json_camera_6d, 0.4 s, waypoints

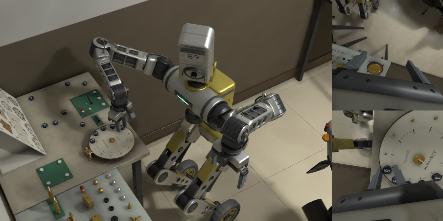R -198 72 1946, -1 71 70, -57 58 -59, 32. L 198 201 1410, -1 71 70, 62 55 -55, 110. Base. Camera 1469, 1 -71 -70
{"right": {"position": [-0.198, 0.072, 1.946], "rotation": [0.821, 0.405, -0.403, -0.571, 0.575, -0.586], "gripper": 0.032}, "left": {"position": [0.198, 0.201, 1.410], "rotation": [0.781, -0.434, 0.448, 0.624, 0.554, -0.551], "gripper": 0.110}, "base": [0.000, 0.000, 0.000]}

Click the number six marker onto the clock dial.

{"right": {"position": [-0.215, 0.049, 1.935], "rotation": [0.736, 0.465, -0.492, -0.677, 0.513, -0.527], "gripper": 0.032}, "left": {"position": [0.198, 0.202, 1.410], "rotation": [0.781, -0.434, 0.448, 0.624, 0.554, -0.551], "gripper": 0.110}, "base": [0.000, 0.000, 0.000]}
